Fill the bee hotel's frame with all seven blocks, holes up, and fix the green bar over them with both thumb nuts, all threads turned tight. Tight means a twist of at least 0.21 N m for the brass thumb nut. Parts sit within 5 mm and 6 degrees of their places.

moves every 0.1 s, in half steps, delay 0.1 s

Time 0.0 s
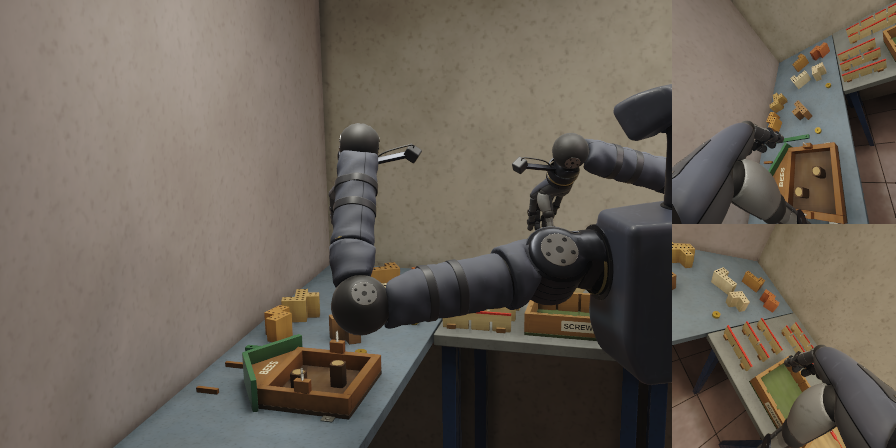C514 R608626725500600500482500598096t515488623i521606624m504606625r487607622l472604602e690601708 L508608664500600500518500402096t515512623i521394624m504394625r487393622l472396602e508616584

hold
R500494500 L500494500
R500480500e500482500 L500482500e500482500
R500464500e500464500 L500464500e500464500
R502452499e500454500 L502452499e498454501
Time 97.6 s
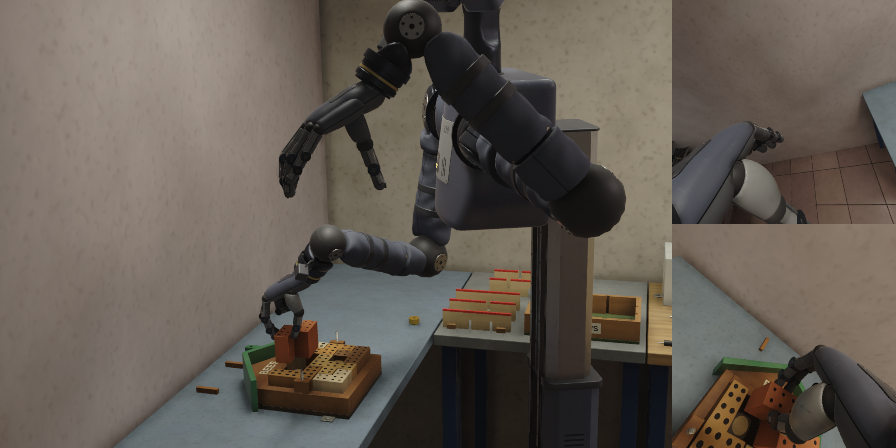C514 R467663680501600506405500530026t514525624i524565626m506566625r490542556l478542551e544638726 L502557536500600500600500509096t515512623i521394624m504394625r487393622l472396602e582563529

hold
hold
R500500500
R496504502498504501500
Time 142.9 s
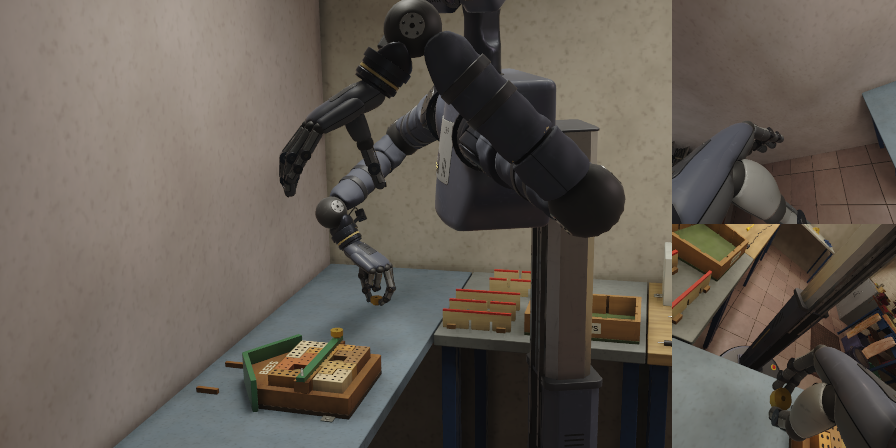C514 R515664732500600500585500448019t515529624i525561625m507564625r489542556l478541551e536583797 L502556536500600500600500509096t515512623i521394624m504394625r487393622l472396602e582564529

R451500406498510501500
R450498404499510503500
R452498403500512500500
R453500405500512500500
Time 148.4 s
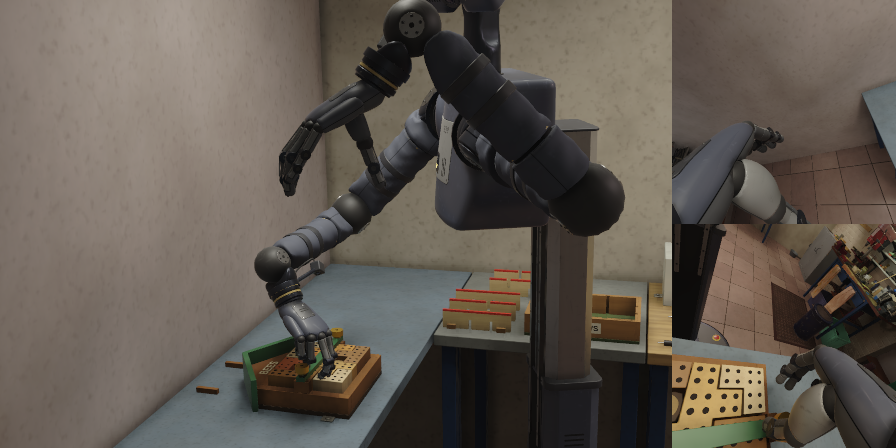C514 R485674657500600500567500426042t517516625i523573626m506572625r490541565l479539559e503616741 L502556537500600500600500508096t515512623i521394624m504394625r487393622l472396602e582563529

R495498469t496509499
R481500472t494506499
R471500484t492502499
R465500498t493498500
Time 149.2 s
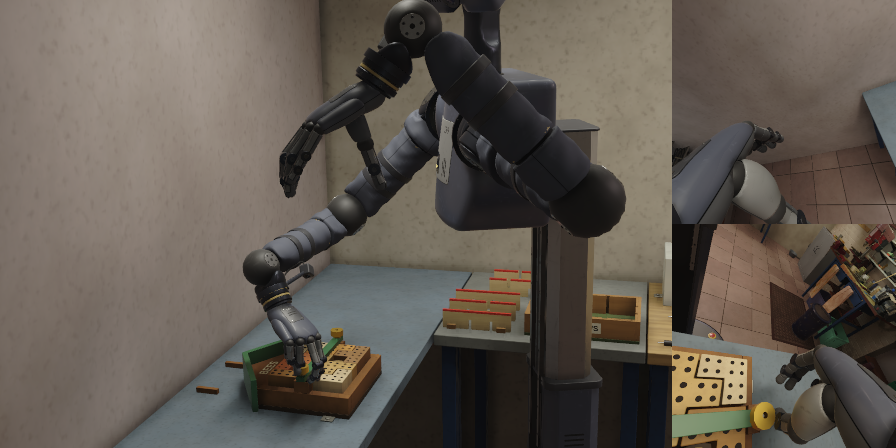C514 R479673653500600500568500426029t509528623i523573626m506572625r490540566l479539560e500615734 L502557536500600500600500509096t515512623i521394624m504394625r487393622l472396602e582563529

R513502529t505490502
R525502523t509494502
R532502510t511499501
R532502497t511505500
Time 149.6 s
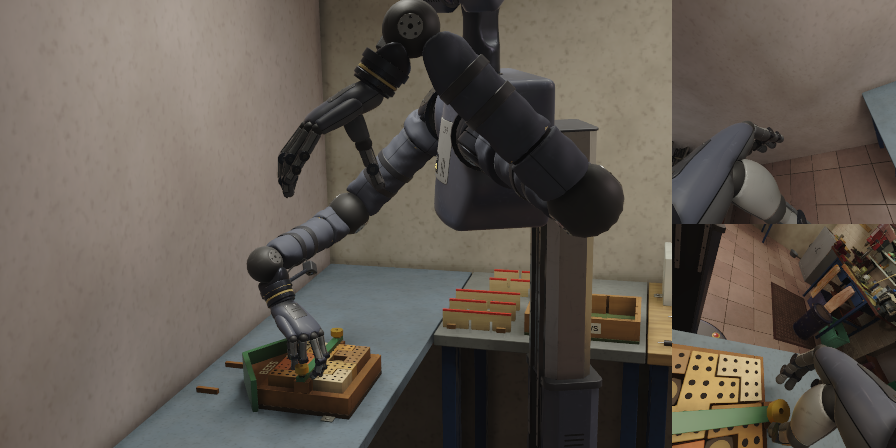C514 R481674658500600500568500426045t510512625i523573626m506572625r490540566l479539560e502615740 L501557536500600500600500508096t515512623i521394624m504394625r487393622l472396602e582563529

R526500480t508508500
R512500471t503508499
R500500470t499507499
R487500475t496506499
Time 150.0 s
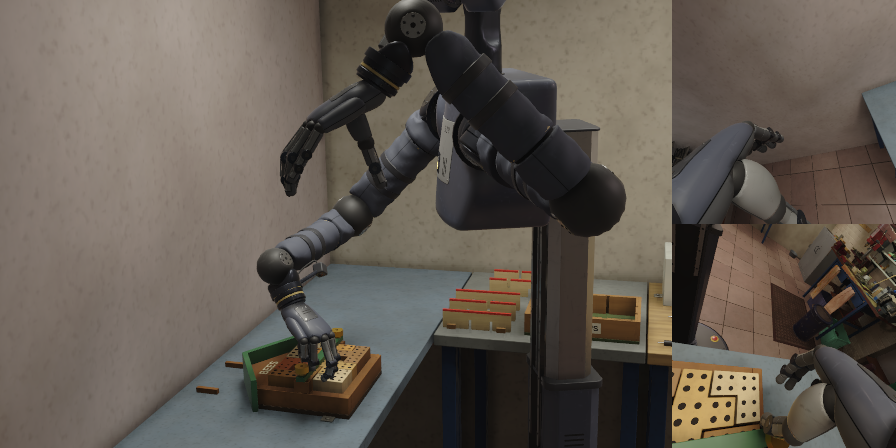C514 R486674655500600500567500426039t522519625i523573626m506572625r490540566l479539560e503617739 L502556536500600500600500508096t515512623i521394624m504394625r487393622l472396602e582563529

R476500481
R469500492t493500500
R467502506t491496501
R469502518t491493501
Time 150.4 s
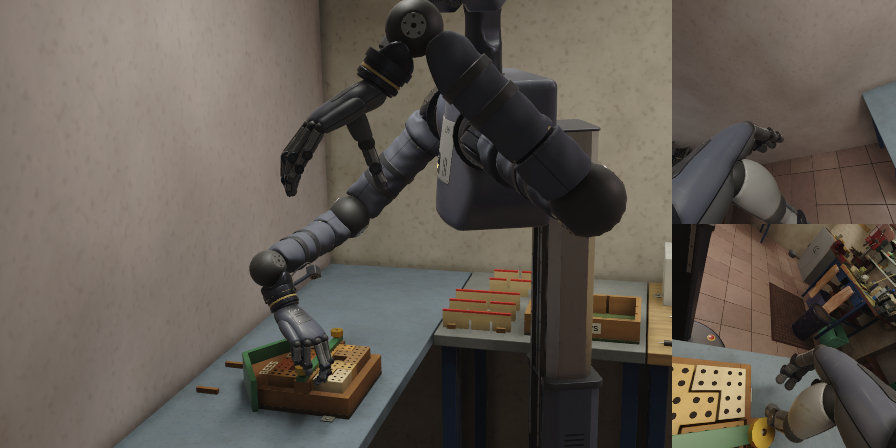C514 R482673651500600500567500426028t520530623i523573626m506572625r490540566l479539560e501616734 L502556536500600500600500509096t515512623i521394624m504394625r487393622l472396602e582563529

R477504530t493489502e494490519
R490504537t497487502
R505504536t501486502
R518504531t506489502
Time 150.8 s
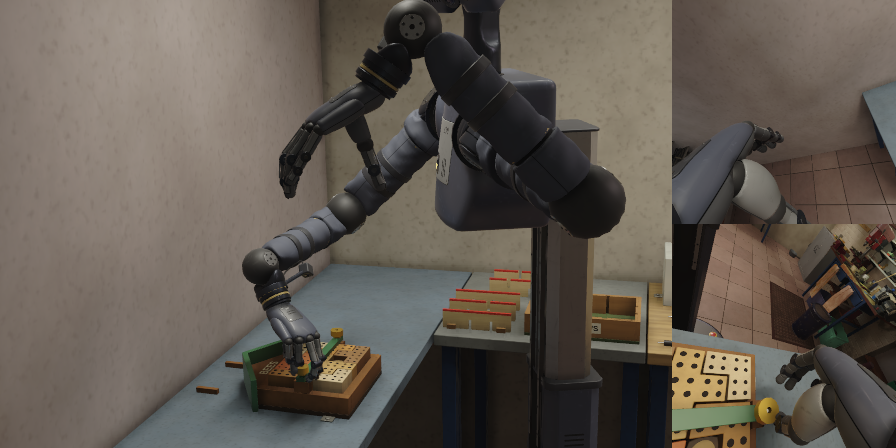C514 R479673655500600500568500426035t506523623i523573626m506572625r490540566l479539560e500615736 L502557536500600500600500509096t515512623i521394624m504394625r487393622l472396602e582564529

R528502519t509495501
R533500503t510501501
R529500487t508506500
R519500476t505508500
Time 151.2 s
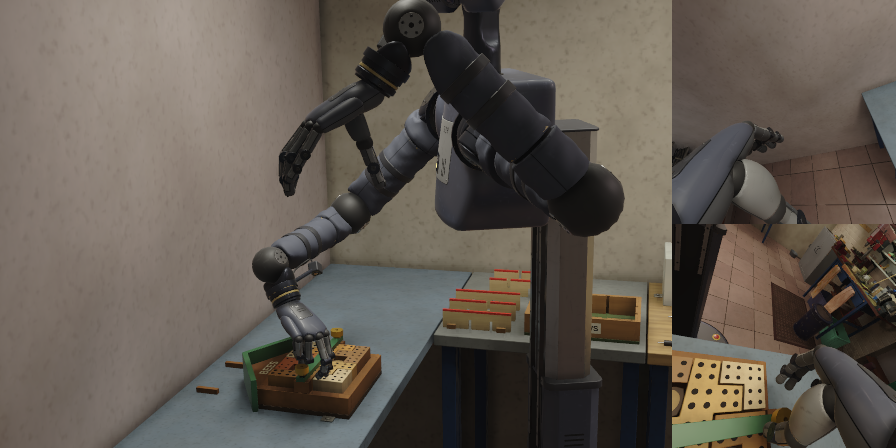C514 R484674658500600500567500426047t515511625i523573626m506572625r490540566l479539560e503616741 L502556537500600500600500508096t515512623i521394624m504394625r487393622l472396602e582563529

R506500472t501509500
R494500471t498509499
R481500476t495508499
R471500484t493505499
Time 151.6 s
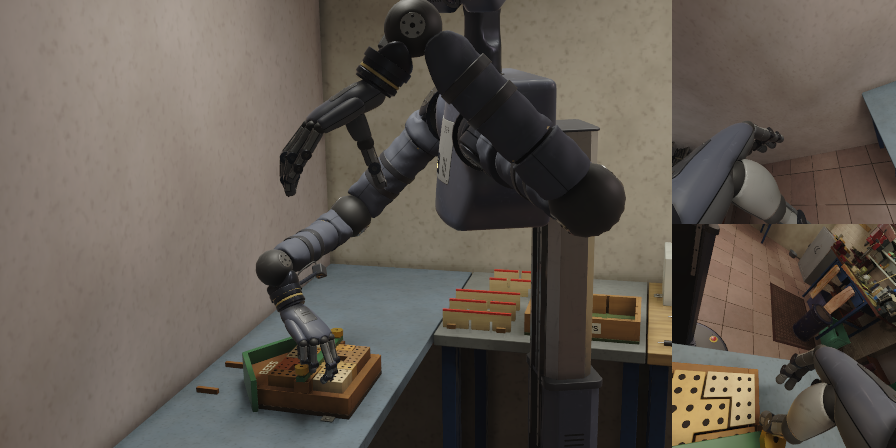C514 R485674653500600500567500426036t523522625i523573626m506572625r490540566l479539560e502616737 L502556536500600500600500508096t515512623i521394624m504394625r487393622l472396602e582563529

R465500498t491501500
R465502511t491496500
R475504525t493493501
R485504535t495490501
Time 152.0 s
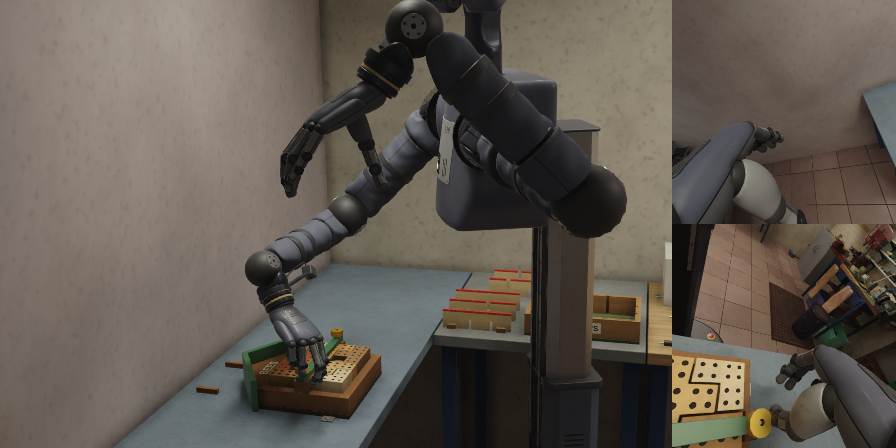C514 R480674651500600500568500426027t514531623i523573626m506572625r490540566l479539560e500615734 L502557536500600500600500509096t515512623i521394624m504394625r487393622l472396602e582564529

R499502537t499488502
R511502535t503487502
R525502525t508491502
R532502513t511497501
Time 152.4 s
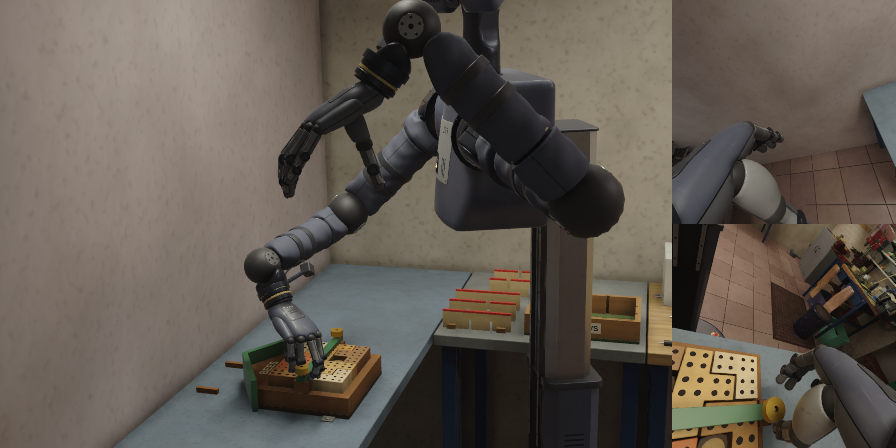C514 R480674657500600500568500426041t505516624i523573626m506572625r490540566l479539560e501615738 L501557536500600500600500509096t515512623i521394624m504394625r487393622l472396602e582564529

R532502497t512503501
R526500482t510508500
R515500472t506511500
R502500470t501512499
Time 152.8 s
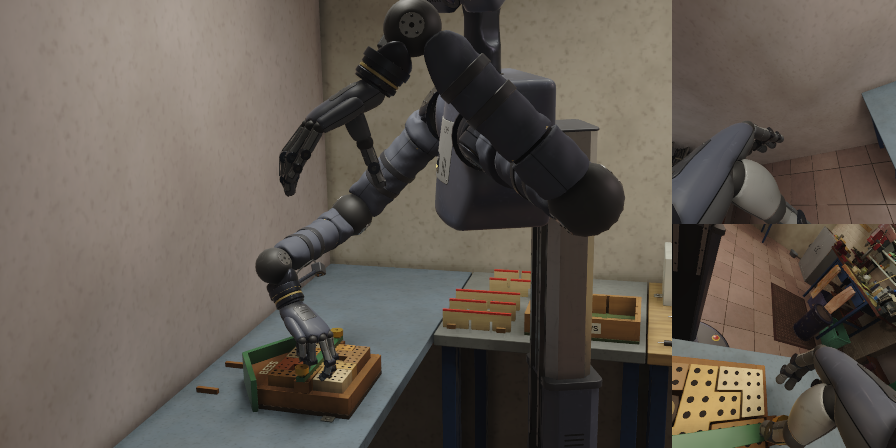C514 R485674656500600500567500426045t520513625i523573626m506572625r490540566l479539560e503616740 L502556537500600500600500508096t515512623i521394624m504394625r487393622l472396602e582564529

R487500475t498509499
R476500481t496507499
R469500493t494503500
R466502504t492498500
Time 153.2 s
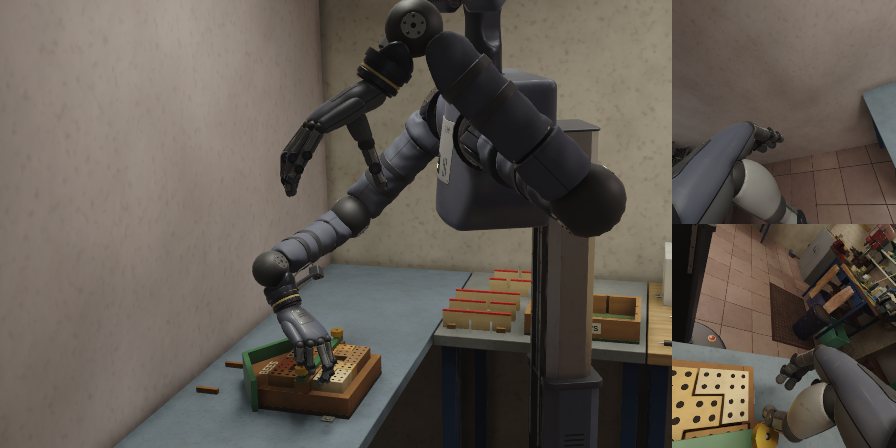C514 R483674651500600500567500426030t523528623i523573626m506572625r490540566l479539560e502616735 L502556536500600500600500509096t515512623i521394624m504394625r487393622l472396602e582563529

R471502518t491494501
R477504530t492490501
R490504537t495487502
R500504538t499484502
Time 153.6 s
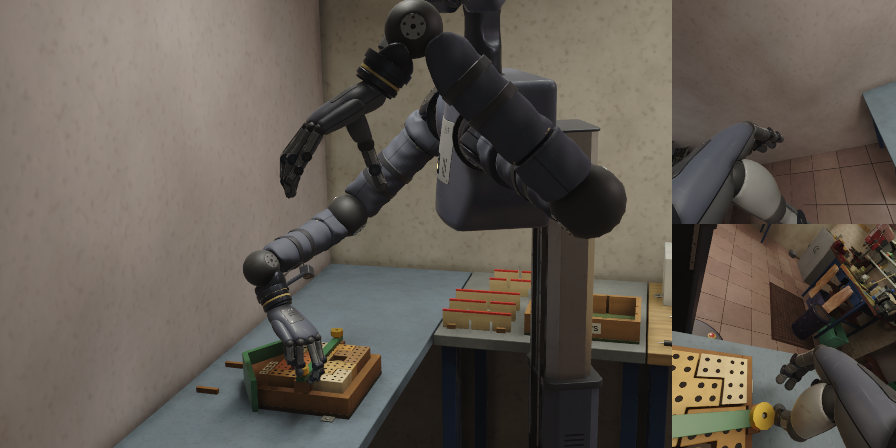C514 R479674653500600500568500426025t510532622i523573626m506572625r490540566l479539560e500615734 L502557536500600500600500509096t515512623i521394624m504394625r487393622l472396602e582564529

R506504529t504484503
Rt508489502
Rt510495501
Rt508500500
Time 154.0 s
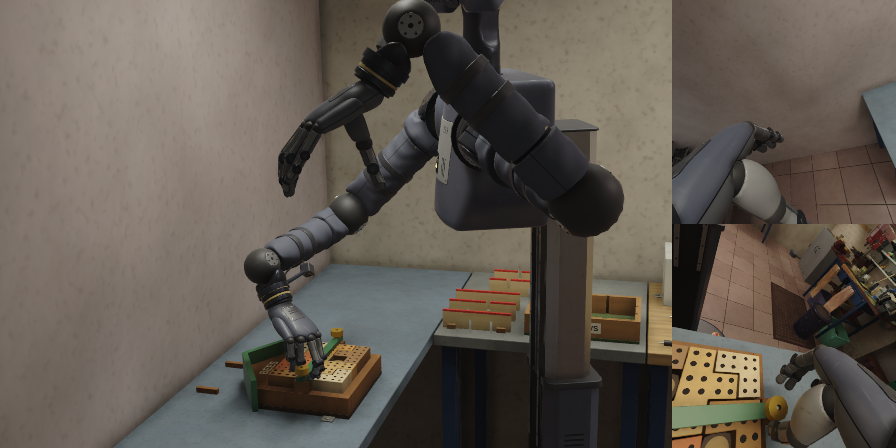C514 R479674658500600500568500426043t511514625i523573626m506572625r490540566l479539560e501615738 L502556537500600500600500508096t515512623i521394624m504394625r487393622l472396602e582564529

R502500499t504504500
R509500504t501507500
R522500507t500509500
R530500500t501510500
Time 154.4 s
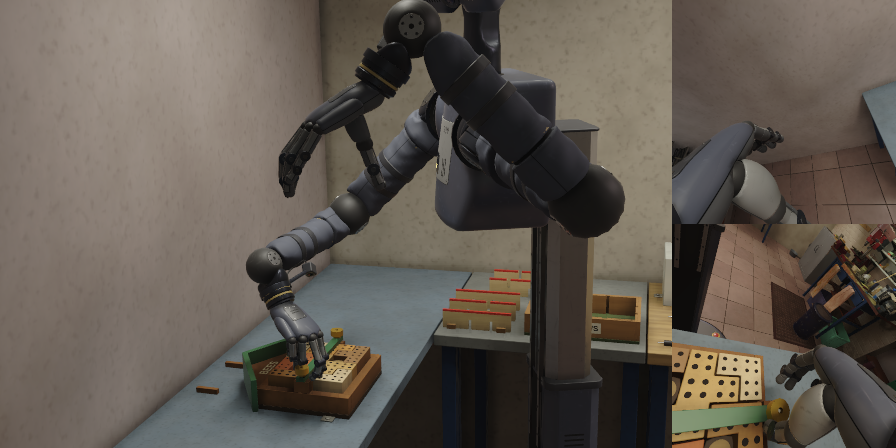C514 R480674658500600500567500426044t514514625i523573626m506572625r490540566l479539560e502615739 L501557536500600500600500508096t515512623i521394624m504394625r487393622l472396602e582564529

R528500490t502511499
R522500477t501512499
R511500469t499511498e493500483
R497500468t497509499
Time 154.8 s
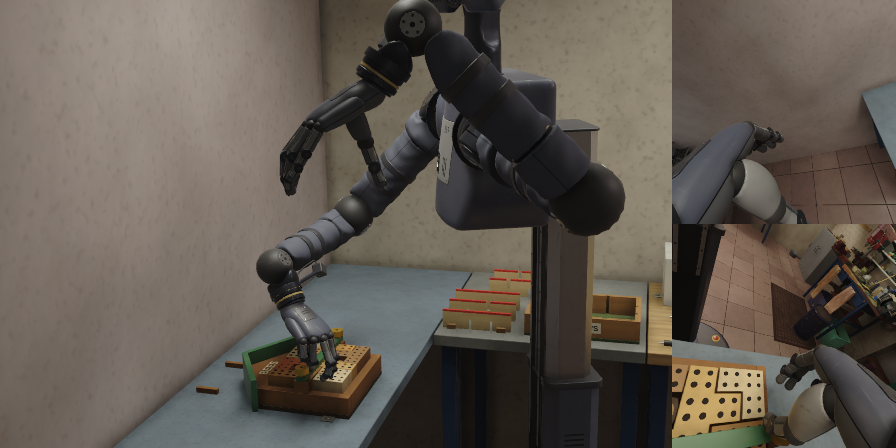C514 R486674656500600500567500426036t519522625i523573626m506572625r490540566l479539560e504617740 L502556537500600500600500508096t515512623i521394624m504394625r487393622l472396602e582563529

R483500473t496504499
R476500485t496500500
R471500497t498496500
R473500509t499493501
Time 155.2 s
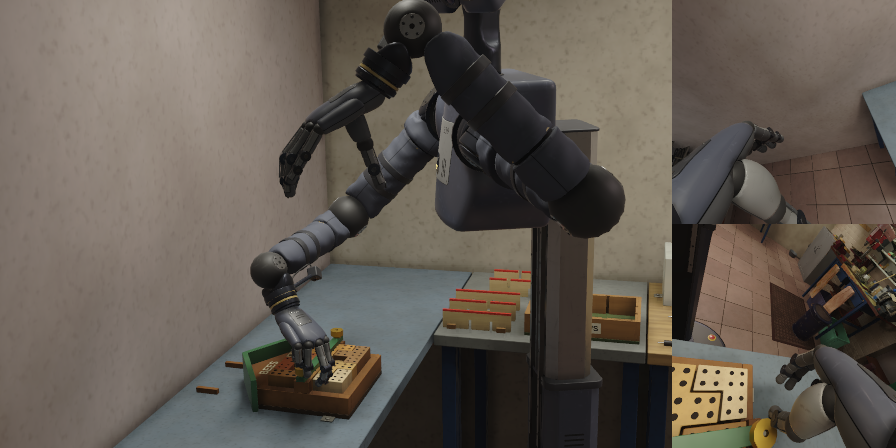C514 R483674651500600500568500426028t515530623i523573626m506572625r490540566l479539560e501616735 L502557536500600500600500509096t515512623i521394624m504394625r487393622l472396602e582564529

R476500519t499491501
R484502529t500488502
R493504535t502486502
R507504535t504486502
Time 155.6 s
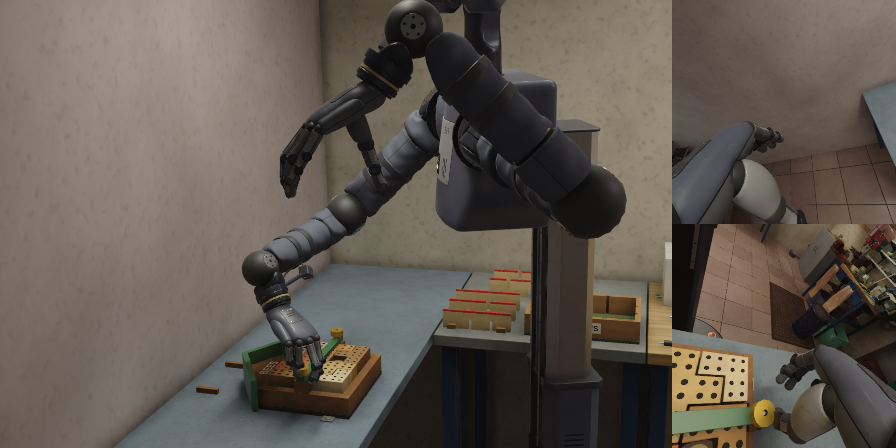C514 R478674654500600500568500426031t510527623i523573626m506572625r490540566l479539560e500615735 L502557535500600500600500509096t515512623i521394624m504394625r487393622l472396602e582564529

R520502530t508490502
R530500518t509497501
R533500503t507502500
R528500488t503504500
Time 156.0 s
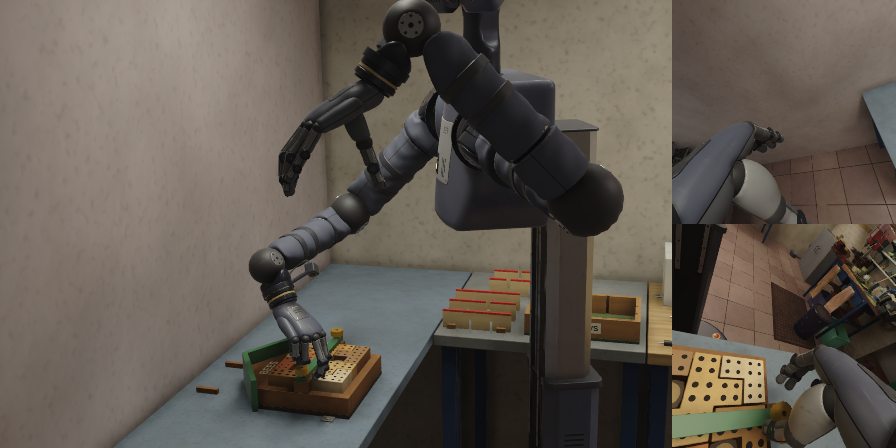C514 R482674659500600500568500426044t516513625i523573626m506572625r490540566l479539560e502615740 L502556537500600500600500508096t515512623i521394624m504394625r487393622l472396602e582564529

R517500477t499506500
R507500474t497506500
R497500472t495506499
R485500476t493506499
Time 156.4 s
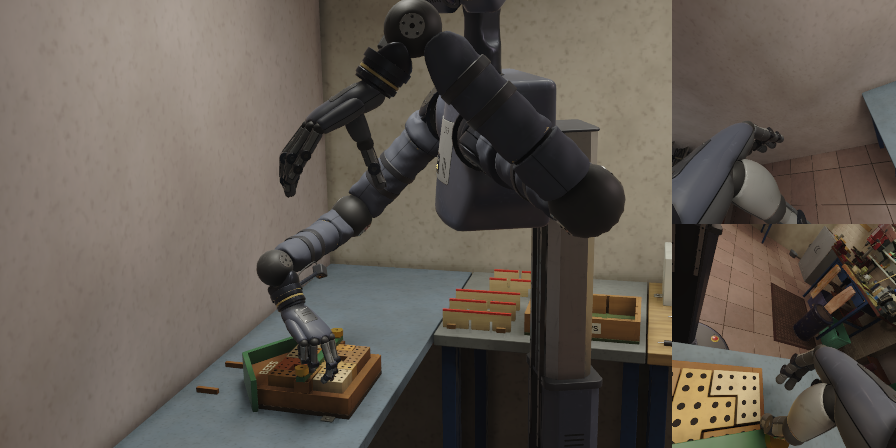C514 R486674654500600501567500426040t522518625i523573626m506572625r490540566l479539560e503617739 L502556536500600500600500508096t515512623i521394624m504394625r487393622l472396602e582564529

R474500480t490504499
R467500493t490500499
R464500505t491496500
R473502521t495494500
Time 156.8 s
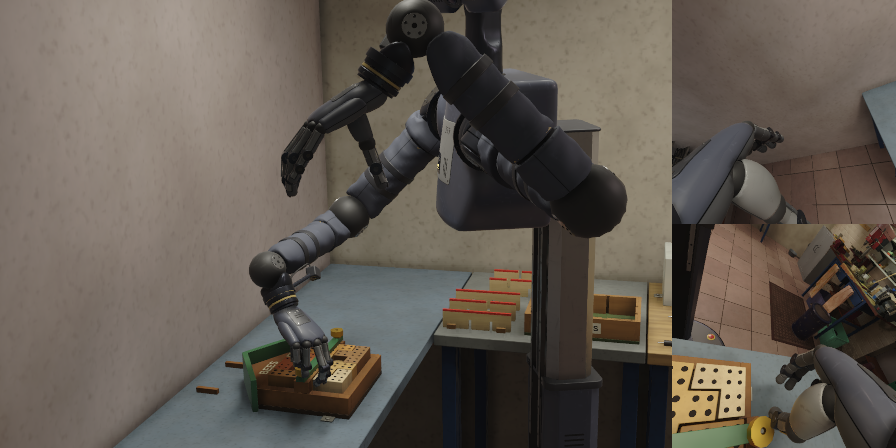C514 R481674651500600500567500426030t513528623i523573626m506572625r490540566l479539560e501616734 L502557536500600500600500509096t515512623i521394624m504394625r487393622l472396602e582564529

R484502529t498493501
R498500530t501494501
R507500530t504493501
R502500526t507496501
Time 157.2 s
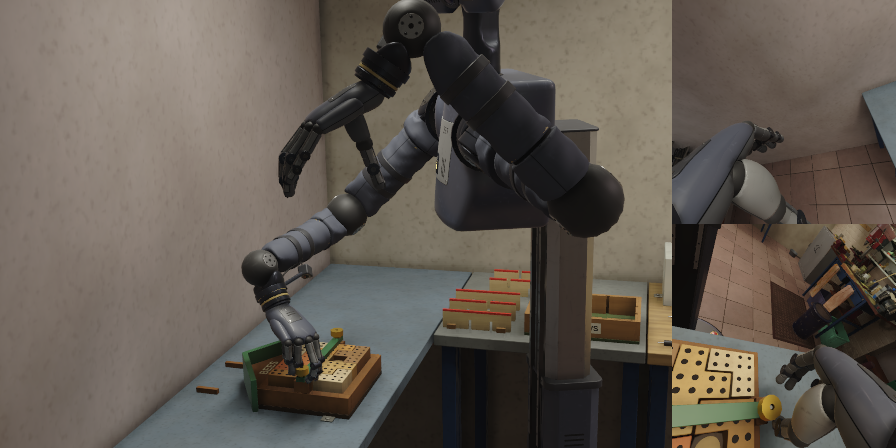C514 R478674656500600500568500426038t507520624i523573626m506572625r490540566l479539560e501615736 L502557536500600500600500509096t515512623i521394624m504394625r487393622l472396602e582564529

R491500523t509500501
R490500512t505502501
Rt502503500
hold
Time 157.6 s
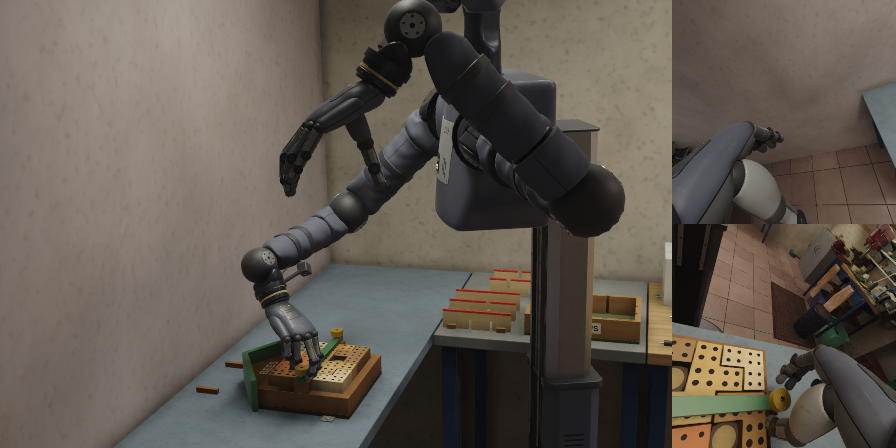C514 R477674660500600500568500426039t515519625i523573626m506572625r490540566l479539560e501615739 L502556536500600500600500508096t515512623i521394624m504394625r487393622l472396602e582564529

hold
Rt500505500i500495500m500496500
Rt500505500m500495500
Rt500505500i500494500m500495500
Rt500505500i500494500m500495500
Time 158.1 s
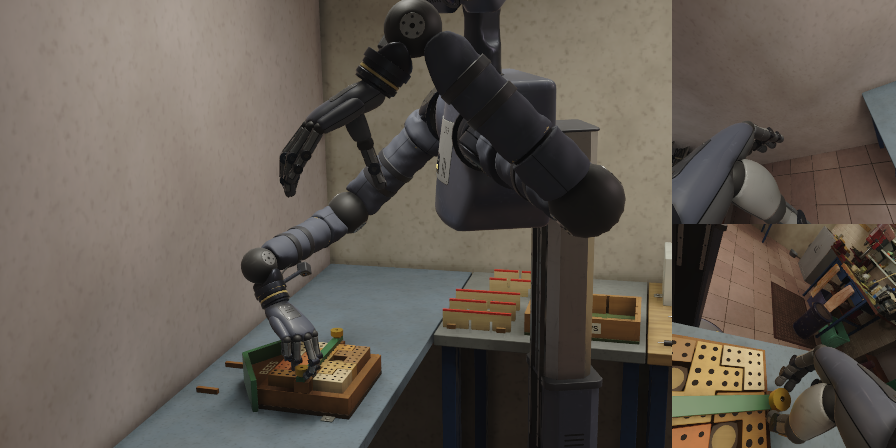C514 R477674660500600500568500426029t515524625i523568626m506569625r490540566l479539560e501615739 L502556536500600500600500508096t515512623i521394624m504394625r487393622l472396602e582564529

Rt500504500i500494500m500495500
Rt499500500i500494500m500495500
Rt500499500i500499500m500495500
Rt500507499i500496499m500497499
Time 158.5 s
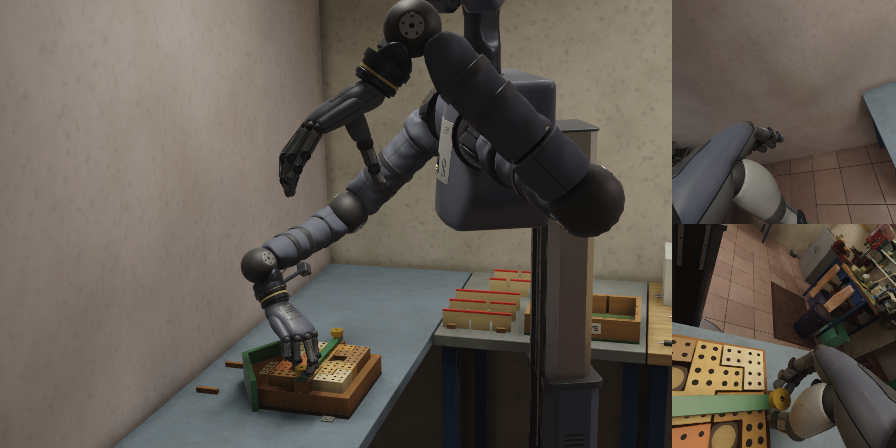C514 R477674660500600500568500426023t515526625i524563626m506564626r490540566l479539560e501615739 L502557536500600500600500509096t515512623i521394624m504394625r487393622l472396602e582564529

Rt502521494i499491497m499493497r500501498l500500498
R499500503t503528491i498487496m499490495r500500497
R499500503500506500500t502526491l501500497
R500500500500538500500i498486495m500489495r500500497
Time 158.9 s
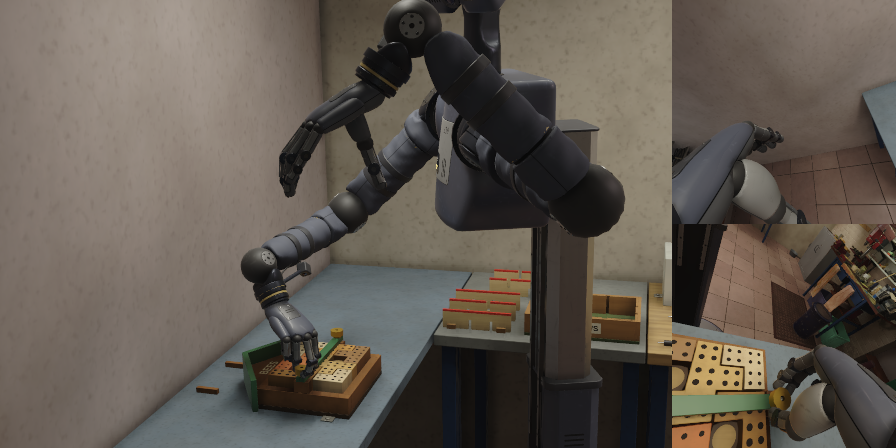C514 R477674660500600500567500426019t515529624i524563626m506562625r490540564l479539558e501615739 L502557536500600500600500509096t515512623i521394624m504394625r487393622l472396602e582564529

R502500499500572500500t503525491r500500497l501501497
R502498499498588501500t505528489i497484494m500487494
R500498500498590501500t506530488r500500497l500500498
R500500500500590500500t508533487i496483494m499485493l500500498
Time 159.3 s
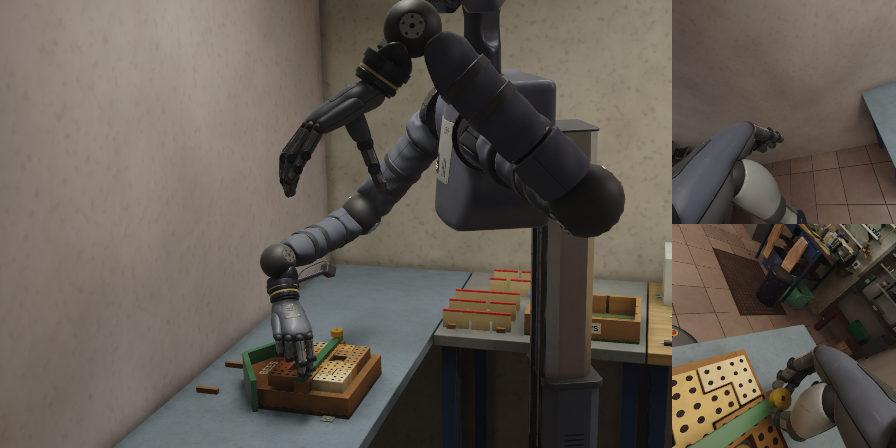C514 R477675660500600500522500402018t511529624i525562625m507563625r490540561l479540555e509618748 L502556536500600500600500508096t515512623i521394624m504394625r487393622l472396602e582564529

R500498500500586500500t510533486i496483493m499483492r500501497l500500498
R500498500498554501500l500501498
R498498501498520501500t513533486r500501498l500501498
R498498501
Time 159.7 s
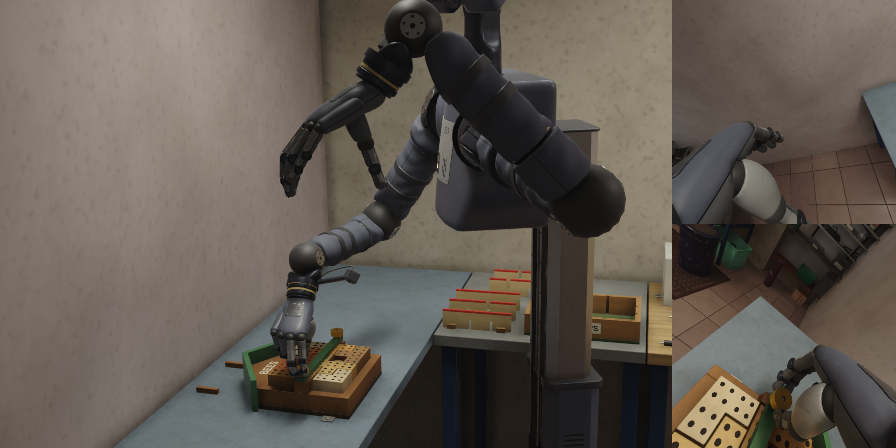C514 R477675660500600499474499403017t509530624i524560625m507563625r490541558l479541552e520623753 L502557536500600500600500509096t515512623i521394624m504394625r487393622l472396602e582564529

Rt515534486r500501499l500501499
R498498501501506502500
R500498500503534501500t516534486r499501499
R500498500502558499500
